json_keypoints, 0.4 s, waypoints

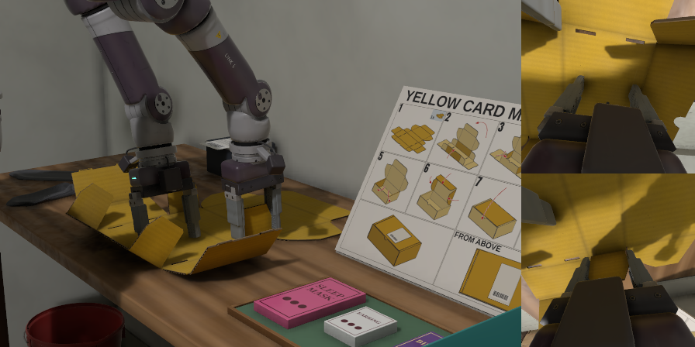R 573 -70 33, 7 0 -100, 100 5 7, 65. L 453 16 18, 0 -25 -97, -100 0 0, 84. Base. Camera -161 -1139 475, 55 79 -26, 82 -57 -1
{"right": {"points": [564.7, -70.2, 153.2, 530.3, -71.9, 30.7, 614.9, -68.0, 36.3]}, "left": {"points": [453.0, 46.1, 133.9, 401.2, 15.7, 17.8, 505.3, 16.1, 17.8]}, "base": [0.0, 0.0, 0.000]}

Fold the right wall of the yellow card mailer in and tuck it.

{"right": {"points": [541.3, -70.5, 153.6, 528.5, -71.9, 28.0, 605.5, -68.3, 44.9]}, "left": {"points": [452.0, 45.8, 126.4, 400.2, 15.3, 10.2, 504.4, 15.4, 10.4]}}
